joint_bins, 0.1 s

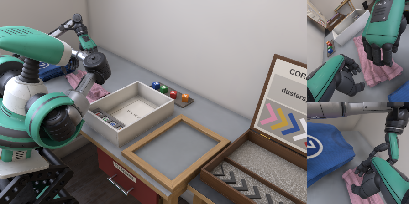R joints 128 -18 -89 81 -113 77 -101, 442 291 69, 6 3 -100, 90 43 6, 30, tips 15 24 124, 21 69 126, 4 69 126, -12 70 121, -28 72 109. L joints 91 53 -43 77 109 -108 -64, 557 290 77, -7 1 -100, 9 100 0, 28, tips 15 -25 124, 21 -68 125, 4 -69 125, -12 -69 122, -27 -71 109. Torso joints 89. Base. Camera -276 -1080 873, 58 59 -56, 72 -69 2

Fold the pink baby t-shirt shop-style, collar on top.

124 126 128 127 124 128 128 79 128 128 128 128 128 128 128 128 128 128 128 128 128 128 128 126 127 127 128 128 126 124 75 128 128 128 128 128 128 128 128 128 128 128 128 128 128 128 128 128 128 128
